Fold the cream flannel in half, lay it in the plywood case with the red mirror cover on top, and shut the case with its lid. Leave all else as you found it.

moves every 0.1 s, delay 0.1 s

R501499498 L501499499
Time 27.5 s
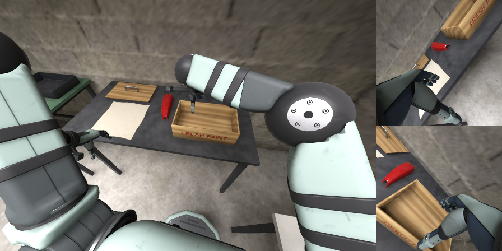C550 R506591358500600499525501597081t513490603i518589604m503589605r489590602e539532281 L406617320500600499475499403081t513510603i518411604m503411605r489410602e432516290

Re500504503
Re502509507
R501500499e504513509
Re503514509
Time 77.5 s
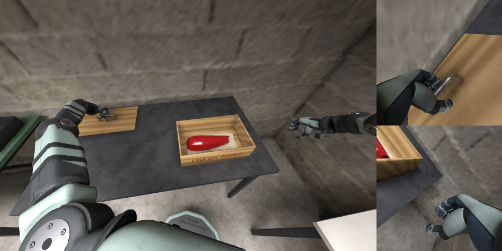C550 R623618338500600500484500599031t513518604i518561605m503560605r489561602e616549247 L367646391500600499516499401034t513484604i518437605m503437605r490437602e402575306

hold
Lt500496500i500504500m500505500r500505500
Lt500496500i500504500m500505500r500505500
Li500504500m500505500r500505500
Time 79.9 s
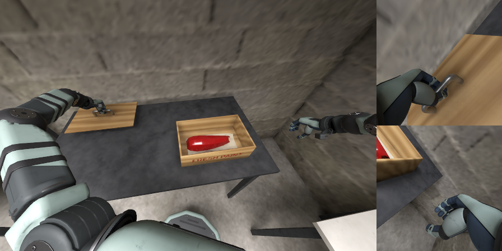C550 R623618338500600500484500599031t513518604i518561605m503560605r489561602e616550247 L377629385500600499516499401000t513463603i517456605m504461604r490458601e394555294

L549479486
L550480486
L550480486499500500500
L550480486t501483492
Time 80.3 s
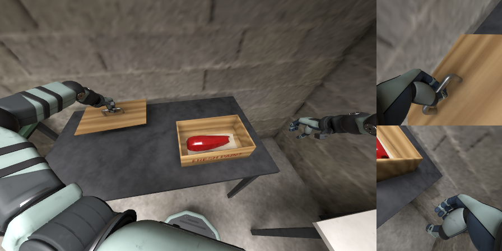C550 R623618338500600500484500599031t513518604i518561605m503560605r489561602e616550247 L398621379500600499516499401000t513464603i516456605m504461604r489458601e393547289

L550480486
L550481486
L549482486499500500500e517484507
L549483486
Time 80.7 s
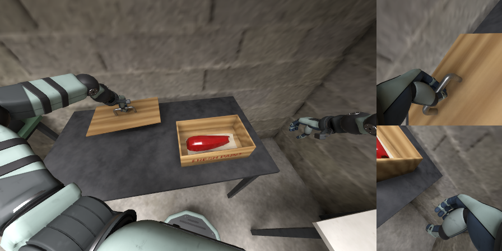C550 R623618338500600500484500599031t513518604i518561605m503560605r489561602e616550247 L417615374500600499516499401000t512464603i515456605m504461604r489458602e397541290

L549486486
L550489486
L551494485499500500500
L551496485
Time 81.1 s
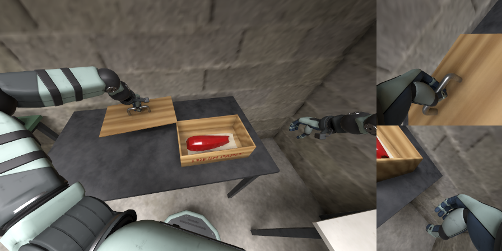C550 R623618338500600500484500599031t513518604i518561605m503560605r489561602e616549247 L442609368500600498515498401000t512464603i515456605m504461604r489458602e410531295

L550497486
L550498486
L550498486499500500500
L551497486t500484493e541495512
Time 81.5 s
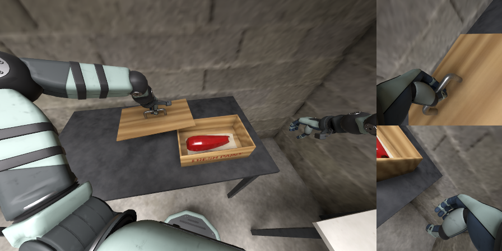C550 R623618338500600500484500599031t513518604i518561605m503560605r489561602e616549247 L465609362500600497515497401000t512464603i515456605m504461604r489458602e427526300

L550497486
L549497486
L549497487
L550497487
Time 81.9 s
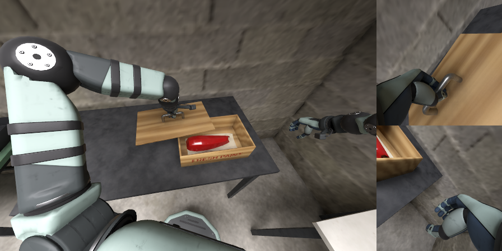C550 R623618338500600500484500599031t513518604i518561605m503560605r489561602e615549247 L487609356500600496515496401000t512464603i515456604m504461604r489458602e445524302

L550497486
L549498486499501500500
L550498486
L549500487
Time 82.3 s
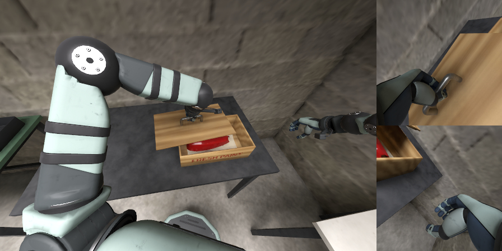C550 R623618338500600500484500599031t513518604i518561605m503560605r489561602e615549247 L510609351500600495514495401000t512464603i515456604m504461604r489458602e465526301

L546503488
L538506489
L526506492
L512503495t500483492
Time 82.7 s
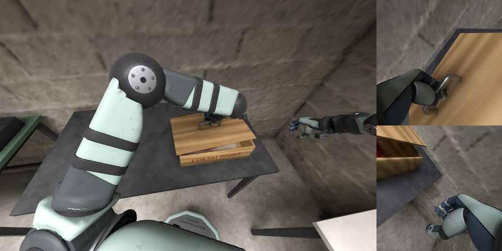C550 R622619338500600500484500599031t513518604i518561605m503560605r489561602e615549247 L529612346500600494514494401000t512464603i515456604m504461604r489458602e480531298

hold
hold
Li501512495
L499497499t499484492
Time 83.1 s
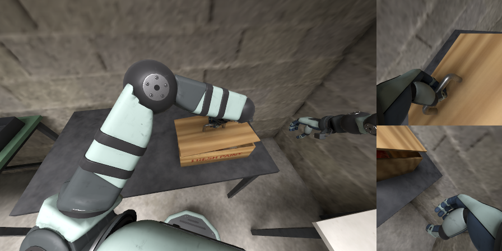C550 R622618338500600500484500599031t513518604i518561605m503560605r489561602e615549247 L531613345501600494514494401000t512464603i515456604m504461604r489458602e481531297

hold
L498497500t499484493i501511496
L497498500
Li500510496
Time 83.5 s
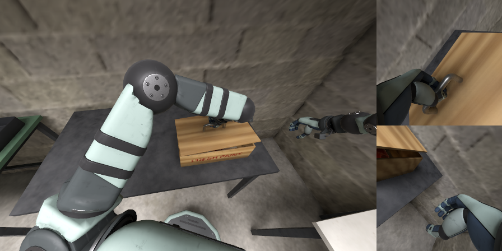C550 R622618338500600500484500599031t513518604i518561605m503560605r489561602e615549247 L531613345501600495514495401000t512464603i518456605m504461604r489457602e481531297

Li498508497
Li498507497
hold
L499498499500499500500i499510496
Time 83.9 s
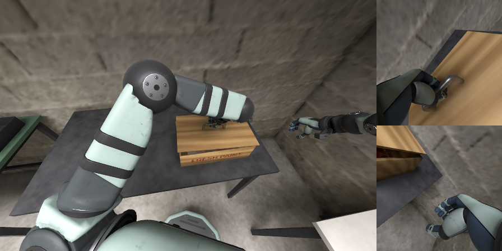C550 R622618338500600500484500599031t513518604i518561605m503560605r489561602e615549247 L531613345501600495514495401000t512463603i518456605m504461604r489457602e481532298

L500499499499498500500
L500501499499497500500m500505498
L500501500499497500500
L500501500499498500500
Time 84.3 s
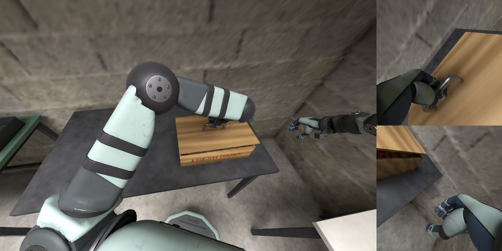C550 R622618338500600500484500599031t513518604i518561605m503560605r489561602e615549247 L532615346501600493517493402000t512463603i518456605m504461604r489457602e483533298

L501501500499498500500m500505497
L500502499500498500500
L499504498
L498506498
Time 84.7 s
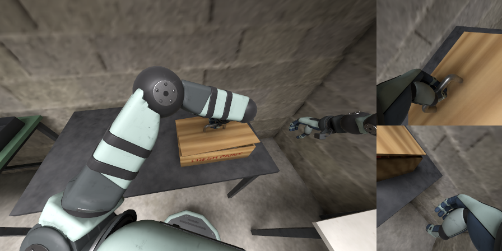C550 R622618338500600500484500599031t513518604i518561605m503560605r489561602e615549247 L532616346501600492520492402000t512463603i517456605m503462604r489457602e484535298

L498507499
L497505499
L495502498
L493500498t500484493m502505497r500501500
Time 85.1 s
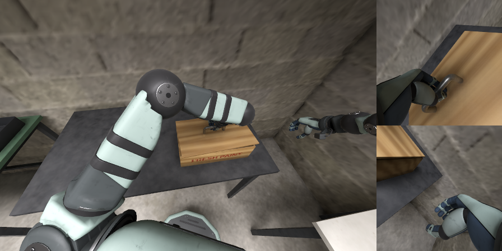C550 R622618338500600500484500599031t513518604i518561605m503560605r489561602e615549247 L532620346501600492520492402000t511463603i517456605m502462604r489457602e484536299

L492498498
L492499500m501506497
L495499503501499500500r500502499
L496499505502499500500
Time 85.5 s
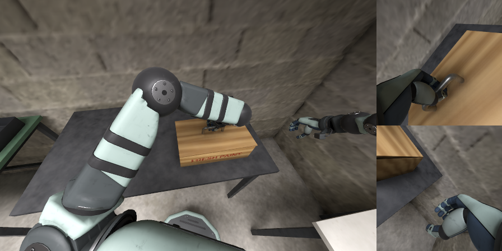C550 R622619338500600500484500599031t513518604i518561605m503560605r489561602e614549247 L530620346501600493520492402000t513463603i518456605m504462604r489457602e483536300

L496499506503500500500
L497500504503500500500i499510496e502506503
L499500501503500500500
L500500501
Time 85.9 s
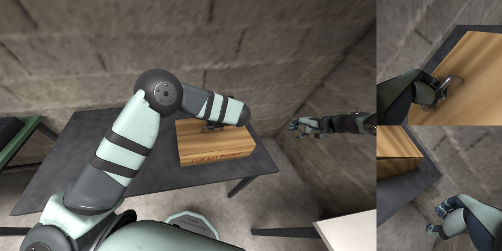C550 R622618338500600500484500599031t513518604i518561605m503560605r489561602e615549248 L530621347501600496520496402000t512463603i517457605m503463604r489458602e484537301

L499499501
hold
hold
L499498499m502505496
hold
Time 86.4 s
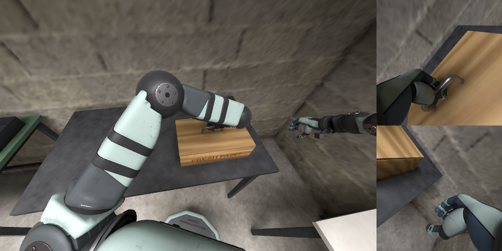C550 R622618338500600500484500599031t513518604i518561605m503560605r489561602e615549248 L531621347501600497520497402000t511463603i517457605m503463604r489458602e484537300

Li500510495m502506496
hold
L499497499i500510496
Li499508497
hold
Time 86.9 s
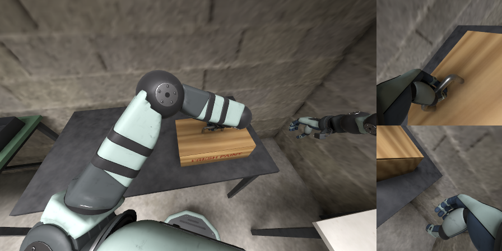C550 R622618338500600500484500599031t513518604i518561605m503560605r489561602e615549247 L531621347501600497520497402000t512463603i519457605m503463603r489458602e484537300

hold
L498499499t500486494
Lt500494498i500504499m501503499r500501500
Lt500501500i501500500m500499500r500499500
hold
Li500500499r500499500
Lt499501500i499499500m500499500r500499500
Lt499502500i500498500m500498500r500498500
Lt499507500i500494500m499492500r500493500
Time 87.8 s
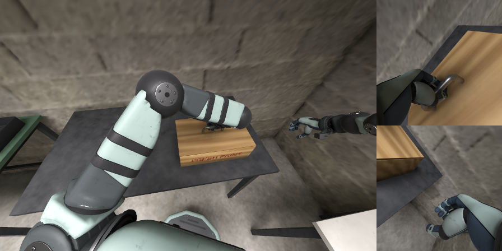C550 R622618338500600500484500599031t513518604i518561605m503560605r489561602e615549247 L531621347501600497520497402000t512465603i519454605m503461604r489456602e484537300

Lt500511501i500491500m499489501r500490500
L499500499t500513501i499489500m500487501r500489500
Lt501514501i499488500m500485501r501488500
Lt501513500i499488500m501485501r501489500
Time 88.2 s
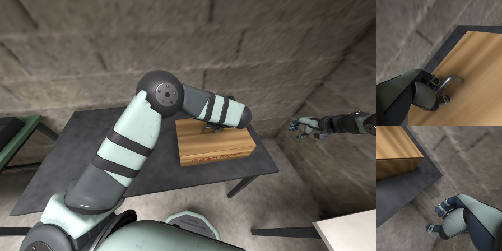C550 R622618338500600500484500599031t513518604i518561605m503560605r489561602e615549247 L531621347501600497520497402021t512478605i518443605m502446604r489444602e484537300

Lt501512500i500489500m501486501r500488500
Li500493500r500492500
Lt500503500
hold
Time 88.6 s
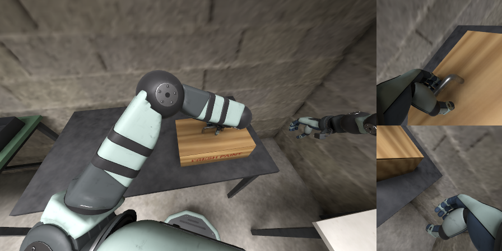C550 R622618338500600500484500599031t513518604i518561605m503560605r489561602e615549247 L531621347501600497520497402044t513489604i518433605m503433605r489432602e484537300

hold
L499489500
L498475501
L494466499
L488462495
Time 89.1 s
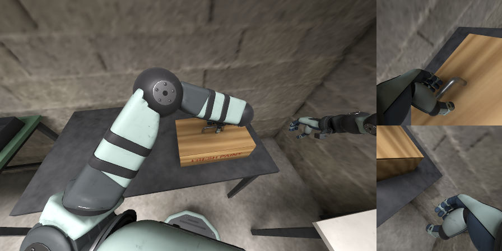C550 R622618338500600500484500599031t513518604i518561605m503560605r489561602e615549247 L531614347501600497520497402044t513489604i518432605m503433605r489432602e482532298

L477466489
L464473483
L462480482500499500500e469475489
L469485485e477480488
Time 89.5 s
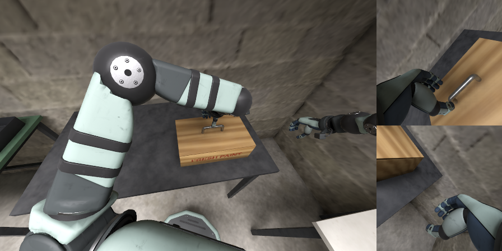C550 R622618338500600500484500599031t513518604i518561605m503560605r489561602e615549247 L519601342501600498520498402044t513489604i518432605m503433605r489432602e468520294

L482491491
L493496496
hold
L499500500
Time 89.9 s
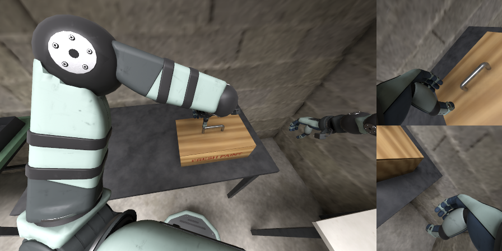C550 R623618338500600500484500599031t513518604i518561605m503560605r489561602e615550248 L513598339501600498521498402044t513489604i518432605m503433605r489432602e465517292

hold
hold
hold
L498500499
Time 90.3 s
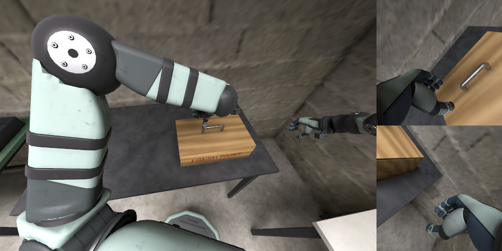C550 R623618338500600500484500599031t513518604i518561605m503560605r489561602e615549248 L513598339501600498521497402044t513489604i518432605m503433605r489432602e465517292

hold
hold
hold
hold
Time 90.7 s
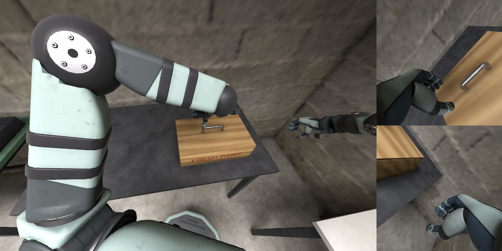C550 R623618338500600500484500599031t513518604i518561605m503560605r489561602e615549247 L513598339501600498521497402044t513489604i518432605m503433605r489432602e464517292

hold
hold
hold
hold
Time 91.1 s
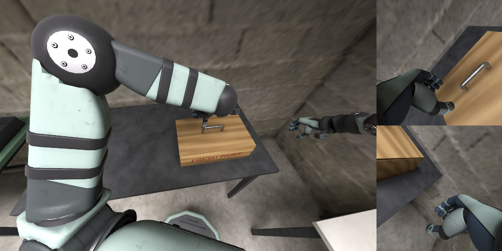C550 R623618338500600500484500599031t513518604i518561605m503560605r489561602e615549248 L513598339501600498521497402044t513489604i518432605m503433605r489432602e464517292

done
